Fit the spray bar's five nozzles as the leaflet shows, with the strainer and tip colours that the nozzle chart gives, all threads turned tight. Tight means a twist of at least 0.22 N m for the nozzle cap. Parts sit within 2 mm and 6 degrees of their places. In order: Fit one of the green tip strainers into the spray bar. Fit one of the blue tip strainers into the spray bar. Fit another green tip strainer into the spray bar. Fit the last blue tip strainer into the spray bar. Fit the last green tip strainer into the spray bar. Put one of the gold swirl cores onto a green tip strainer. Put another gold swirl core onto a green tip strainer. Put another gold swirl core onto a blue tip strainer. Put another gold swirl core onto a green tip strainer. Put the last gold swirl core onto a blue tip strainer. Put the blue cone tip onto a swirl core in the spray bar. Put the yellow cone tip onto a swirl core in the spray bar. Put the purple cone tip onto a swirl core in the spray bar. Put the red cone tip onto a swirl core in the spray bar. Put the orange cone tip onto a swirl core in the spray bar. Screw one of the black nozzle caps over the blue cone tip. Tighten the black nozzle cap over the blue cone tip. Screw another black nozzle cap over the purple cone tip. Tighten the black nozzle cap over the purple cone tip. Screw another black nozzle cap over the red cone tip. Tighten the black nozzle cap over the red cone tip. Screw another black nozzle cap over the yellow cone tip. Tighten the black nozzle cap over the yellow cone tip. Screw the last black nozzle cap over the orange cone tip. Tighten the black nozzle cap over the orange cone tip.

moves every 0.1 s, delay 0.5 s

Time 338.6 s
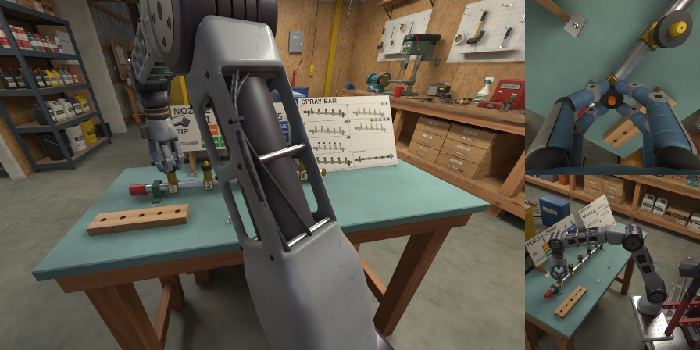C528 R430566393499600503579503439007t520488645i518511645m482512645r482486645e489488317 E453527

R500500500499452500500t500501500r500499500
R501500500500444500500i500499500r500501500
R501499500500442500500
R500500501500442500500r500501500
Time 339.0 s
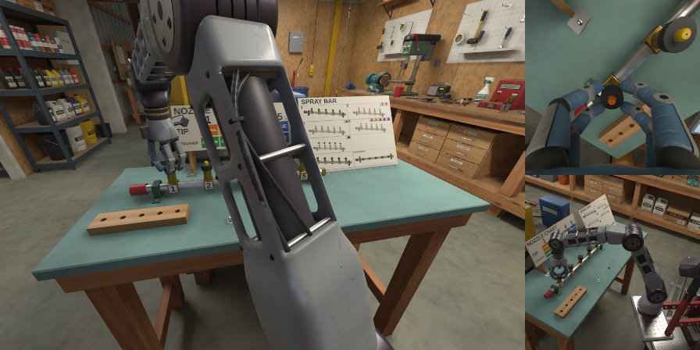C528 R430566393499600503587503451028t519478647i518522647m482522647r482478647e489488317 E453527

R500500501500442500500
R500500501500442501500
R500500501500442500500
R500501501500442500500
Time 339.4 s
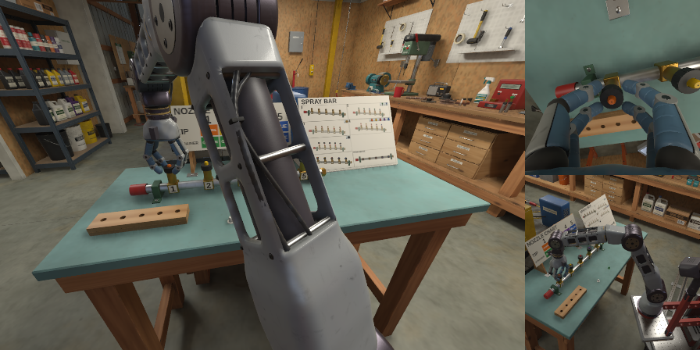C528 R431566393498600501599502511028t519478647i518522647m482522646r482477647e489488318 E453527

R500500500500442500500
R500500500500442500500
R499500500500442500500
R499500500500442501500
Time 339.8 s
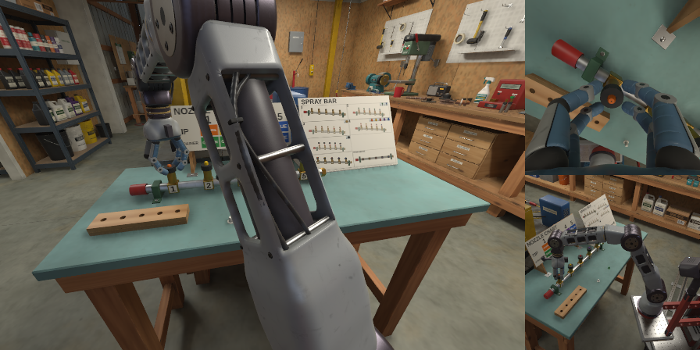C528 R431566393498600499561502579027t519479647i518522647m482522646r482478646e489489319 E453527

R499500500500442501500
R500500500501442501500
R500500500501442500500
R500500500501442500500
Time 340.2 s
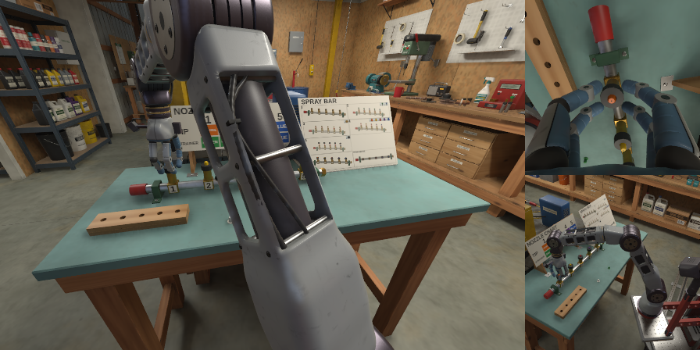C528 R431566393499600498485502599027t519479647i518522647m482522646r482478646e488490320 E453527

R499500500500442500500
R500500499500442501500
R500500499500442501500
R500500500500442501500
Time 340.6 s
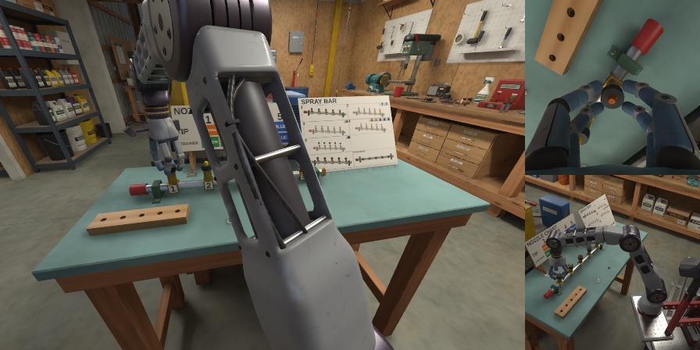C528 R431566393500600499413501550027t519479647i518522647m482522646r482478646e488490320 E453527

R500500500500442500500
R500500500500442500500
R500499500500442501500
R500500500500442501500
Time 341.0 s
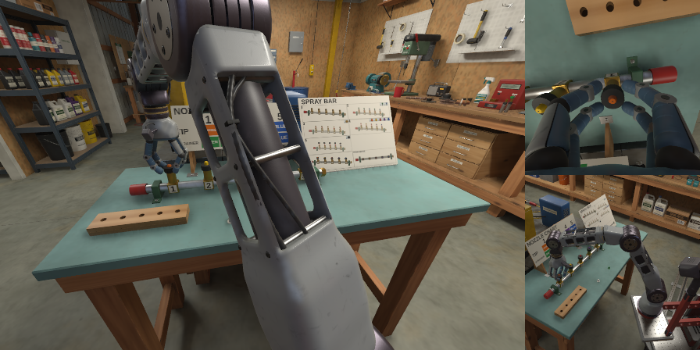C528 R430566393500600500404500472027t519479647i518522647m482522646r482478646e488489319 E453527

R500500500500442501500
R500500500500442500500
R500500500500446500500
R500500500500464500500
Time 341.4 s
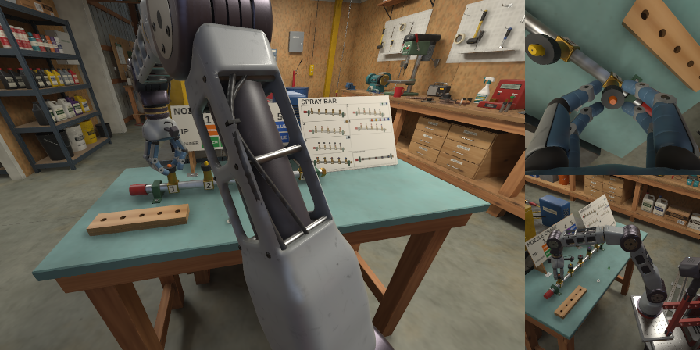C528 R430566393500600500454500411027t519479647i518522647m482522646r482478646e488489319 E453527

R500500500
R500500500500497500500
hold
hold
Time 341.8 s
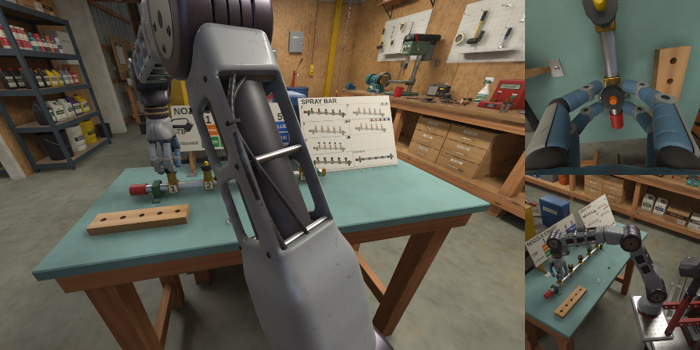C528 R430566393500600500522500402027t519479647i518522647m482522646r482478646e488489319 E453527

R500500500500502500500t500504500i500496500m500497500r500503500
R500500500500503500500t500506500i500495500m500495500r500505500
R500500500500503500500t500506500i500495500
R500500500500503500500t500505500i500494500m500495500r500505500
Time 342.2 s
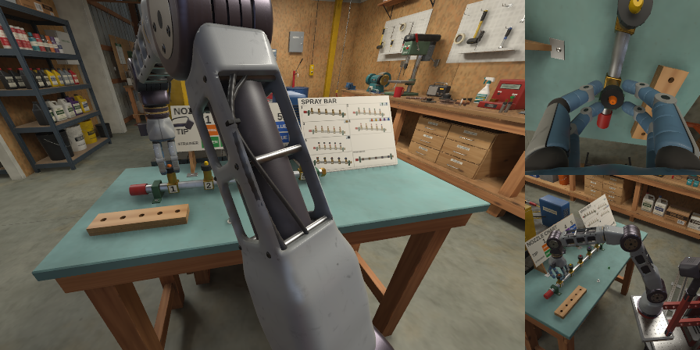C528 R430566393500600500543500410027t519479647i518522647m482522646r482478646e488489319 E453527

R500500500500503500500m500495500r500505500
R500500500500504500500t500503499i500497499m500497499r500503499
R500500500500510500500t500507497i500492496m500492497r500508497
R500500500500520500500t500511495i500487494m500487494r500513494
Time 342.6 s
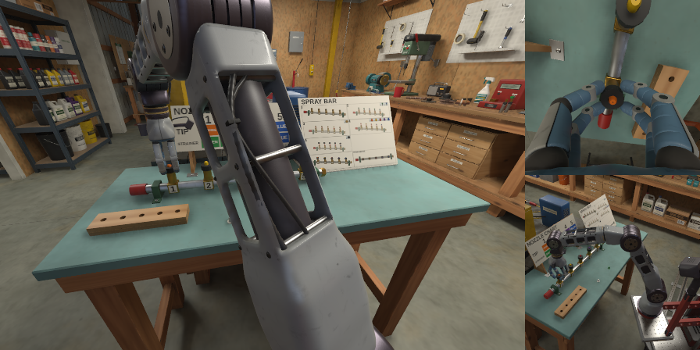C528 R430566393500600500541500409018t519484647i518518647m482518646r482482647e488489319 E453527

R500500500500536500500t500510496r500512495
R500499500500549500500t500509496i500487495m500486495r500513495
R500499500500556500500t499508496i500487494m500486494r500513494
R500499500500557500500t499509496i500486494m500485494r500514494
